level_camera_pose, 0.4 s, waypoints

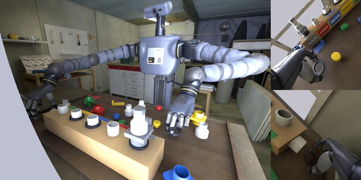R -434 277 529, -1 100 -2, -36 -2 -93, 77, tips 15 1 124, 24 92 126, 6 92 125, -10 41 65, -22 39 59. L 151 282 411, -2 100 -1, 66 2 75, 48, tips 15 -10 124, 24 -73 125, 6 -74 125, -10 -40 64, -21 -39 58. Base. Camera 321, 0 29 96, 100 0 0
R392569382499600498464498407077t500500500i500500500m500500500r500500500l500500500 L538570353498600499566502575048t500500500i500500500m500500500r500500500l500500500 B500500500

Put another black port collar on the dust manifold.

Rt500499501 L528557360498600499566502575033t501492500i500505500m500504499r500500496l501499497
